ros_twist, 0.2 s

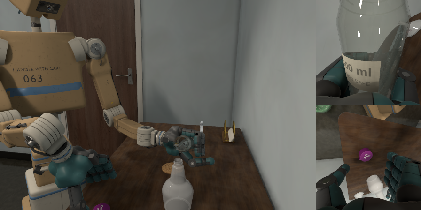R 572 36 103, -10 45 -89, -76 54 36, 113, tips 0 -73 180, 43 66 184, 14 66 184, -14 66 184, -43 66 184. L 644 456 177, 83 55 0, 22 -33 -92, 0, tips 0 54 182, 43 32 138, 14 32 138, -14 32 138, -43 32 138. Camera 1205 -149 547, -81 54 -25, 56 83 -1

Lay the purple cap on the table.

right_twist: {linear: {x: -0.008, y: -0.026, z: 0.033}, angular: {x: 0.53, y: -0.35, z: 0.18}}
right_gripper: {position: 0.110}
right_thumb: {thumb_x: 0.000, thumb_y: 0.000, thumb_z: 0.000}
right_index: {index_x: 0.000, index_y: 0.000, index_z: 0.000}
right_middle: {middle_x: 0.000, middle_y: 0.000, middle_z: 0.000}
right_ring: {ring_x: 0.000, ring_y: 0.000, ring_z: 0.000}
right_little: {little_x: 0.000, little_y: 0.000, little_z: 0.000}
left_twist: {linear: {x: 0.006, y: -0.010, z: 0.001}, angular: {x: 0.09, y: 0.07, z: 0.00}}
left_gripper: {position: 0.000}
left_thumb: {thumb_x: 0.000, thumb_y: 0.000, thumb_z: 0.000}
left_index: {index_x: 0.000, index_y: 0.000, index_z: 0.000}
left_middle: {middle_x: 0.000, middle_y: 0.000, middle_z: 0.000}
left_ring: {ring_x: 0.000, ring_y: 0.000, ring_z: 0.000}
left_little: {little_x: 0.000, little_y: 0.000, little_z: 0.000}
